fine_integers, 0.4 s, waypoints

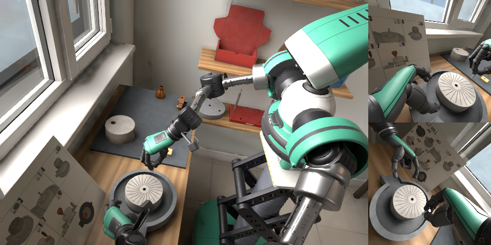R 490 102 148, 4 1 -100, 93 36 4, 1, tips 15 38 124, 24 55 125, 6 55 125, -10 42 60, -21 40 54. L 542 258 103, -23 -67 -71, -94 34 -1, 65, tips 15 -6 124, 24 -87 125, 7 -86 125, -10 -40 66, -21 -39 59. Base. Camera 454 682 849, -6 -76 -64, -99 -5 14
49008,10160,14752,17607,25722,422,145,1528,3850,12404,2413,5484,12521,638,5505,12483,-999,4169,5985,-2140,4020,5406,54173,25832,10281,13996,-19964,5891,6520,1526,-648,12432,2368,-8693,12526,670,-8643,12521,-1012,-4011,6569,-2104,-3896,5912,0,0,0

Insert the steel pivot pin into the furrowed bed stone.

50532,16175,13405,16819,26135,705,0,1592,4389,12225,2346,5199,12424,627,5201,12310,-1058,4176,5884,-2120,4113,5350,54168,25830,10291,13991,-19960,5899,6504,1529,-643,12432,2356,-8617,12500,667,-8663,12523,-1022,-4029,6628,-2114,-3923,5988,-1,2,1
